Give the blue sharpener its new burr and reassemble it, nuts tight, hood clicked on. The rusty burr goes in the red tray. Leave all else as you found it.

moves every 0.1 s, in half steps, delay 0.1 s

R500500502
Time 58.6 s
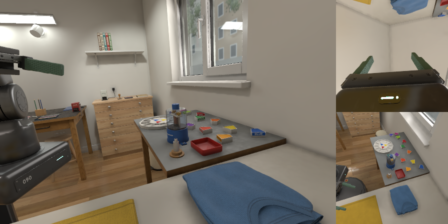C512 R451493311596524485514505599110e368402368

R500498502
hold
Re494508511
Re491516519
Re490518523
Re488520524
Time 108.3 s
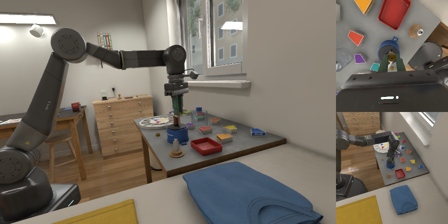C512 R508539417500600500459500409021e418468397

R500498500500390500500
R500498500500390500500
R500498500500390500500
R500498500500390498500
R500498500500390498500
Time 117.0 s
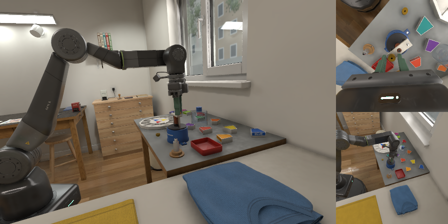C512 R508539417500600500532500595032e419468398

R498498500500608498500
R498498500500610498500
R496498497500610500500
R498498498502610500500
R498498498502610500500
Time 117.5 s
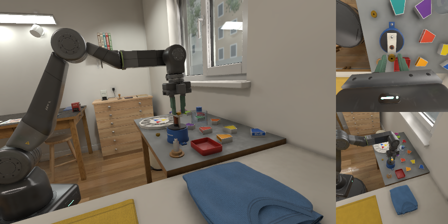C512 R508539417500600500597500524032e418468397

R498498498500610500500
R498498500500610500500
R498498500500610500500
R498498500500610500500
R498498498500610500500
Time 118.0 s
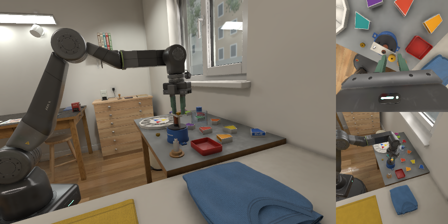C512 R508539417500600500570500428032e418468398

R498498498502610500500
R498498498502610500500
R498498500500610500500
R498498500500610500500
R498498500500610500500
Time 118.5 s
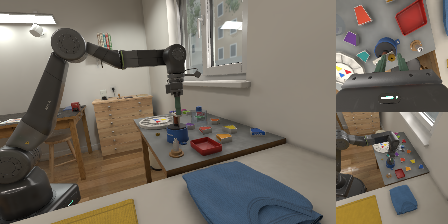C512 R508539417500600500474500404032e418468398

R498498498500610500500
R498500498500610498500
R498498498500610498500
R496498499502610500500
R498498500502610500500
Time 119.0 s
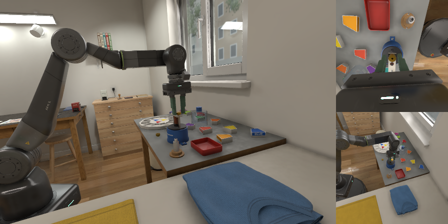C512 R508539417500600500403500474032e418468397

R498498498500610500500
R498498498500602500500
R498498500500564500500
hold
R498498500500504500500
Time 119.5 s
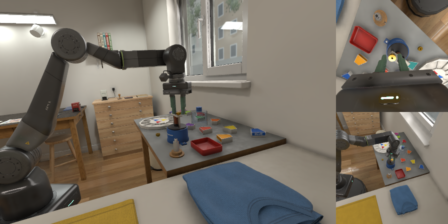C512 R508539417500600500414500551032e419468398

R498498498500500500469
hold
hold
hold
hold
